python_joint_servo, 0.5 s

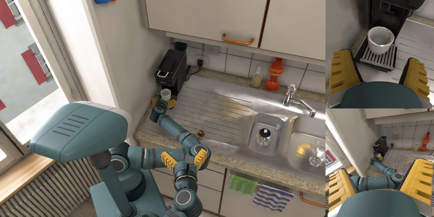R joints -34 -39 -9 133 46 44 109, 269 -73 548, 35 92 -19, 93 -36 -1, 87. L joints -20 108 -96 133 164 56 108, 415 537 87, 48 75 -47, 84 -54 0, 79. Torso joints 186. Camera 73 -557 1434, 18 60 -78, 92 -38 -8
right.servo_j([-0.599, -0.673, -0.156, 2.326, 0.798, 0.763, 1.907])
right.gripper.move(0.087)
left.servo_j([-0.350, 1.888, -1.680, 2.314, 2.858, 0.971, 1.883])
left.gripper.move(0.079)
torso.move(0.186)

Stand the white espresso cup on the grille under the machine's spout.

right.servo_j([-0.600, -0.674, -0.158, 2.328, 0.798, 0.762, 1.905])
left.servo_j([-0.475, 1.861, -1.679, 2.454, 2.808, 0.994, 1.870])
left.gripper.move(0.082)
